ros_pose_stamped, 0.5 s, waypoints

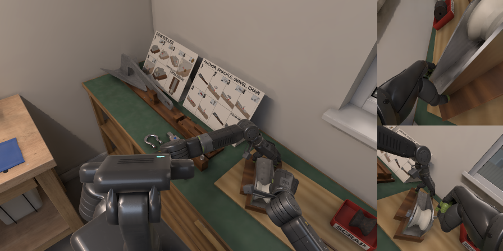R 516 -28 182, 35 22 -91, 87 29 40, 0, tips 21 44 80, 18 48 125, 6 43 74, -10 40 66, -22 39 60. L 675 90 56, 16 10 -98, -48 88 1, 67, tips 15 -9 125, 21 -92 126, 4 -90 125, -13 -90 122, -28 -89 109. Base. Camera -58 -176 941, 51 52 -69, 72 -69 1
right_pose: {position: {x: 0.5158, y: -0.0280, z: 0.1820}, orientation: {x: 0.561, y: 0.801, z: 0.194, w: 0.081}}
right_gripper: {position: 0.0000}
right_thumb: {thumb_x: 0.0211, thumb_y: 0.0438, thumb_z: 0.0803}
right_index: {index_x: 0.0176, index_y: 0.0482, index_z: 0.1247}
right_middle: {middle_x: 0.0061, middle_y: 0.0433, middle_z: 0.0745}
right_ring: {ring_x: -0.0102, ring_y: 0.0401, ring_z: 0.0665}
right_little: {little_x: -0.0223, little_y: 0.0386, little_z: 0.0596}
left_pose: {position: {x: 0.6749, y: 0.0899, z: 0.0565}, orientation: {x: -0.247, y: 0.964, z: 0.028, w: 0.090}}
left_gripper: {position: 0.0668}
left_thumb: {thumb_x: 0.0151, thumb_y: -0.0093, thumb_z: 0.1245}
left_index: {index_x: 0.0208, index_y: -0.0918, index_z: 0.1264}
left_middle: {middle_x: 0.0040, middle_y: -0.0904, middle_z: 0.1255}
left_ring: {ring_x: -0.0125, ring_y: -0.0903, ring_z: 0.1215}
left_little: {little_x: -0.0276, little_y: -0.0888, little_z: 0.1094}
base: {forward: 0.0000, left: 0.0000, turn_left: 0.000}

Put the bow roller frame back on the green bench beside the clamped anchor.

right_pose: {position: {x: 0.4965, y: 0.0054, z: 0.1932}, orientation: {x: 0.513, y: 0.809, z: 0.162, w: 0.238}}
right_thumb: {thumb_x: 0.0212, thumb_y: 0.0439, thumb_z: 0.0800}
right_index: {index_x: 0.0176, index_y: 0.0481, index_z: 0.1248}
right_middle: {middle_x: 0.0061, middle_y: 0.0433, middle_z: 0.0744}
right_ring: {ring_x: -0.0102, ring_y: 0.0401, ring_z: 0.0664}
right_little: {little_x: -0.0222, little_y: 0.0382, little_z: 0.0601}
left_pose: {position: {x: 0.6752, y: 0.0900, z: 0.0563}, orientation: {x: -0.250, y: 0.964, z: 0.025, w: 0.090}}
left_gripper: {position: 0.0522}
left_thumb: {thumb_x: 0.0163, thumb_y: -0.0410, thumb_z: 0.1186}
left_index: {index_x: 0.0208, index_y: -0.0876, index_z: 0.1269}
left_middle: {middle_x: 0.0043, middle_y: -0.0766, middle_z: 0.1241}
left_ring: {ring_x: -0.0122, ring_y: -0.0830, ring_z: 0.1212}
left_little: {little_x: -0.0279, little_y: -0.0901, little_z: 0.1086}
base: {forward: 0.0001, left: 0.0000, turn_left: 0.000}
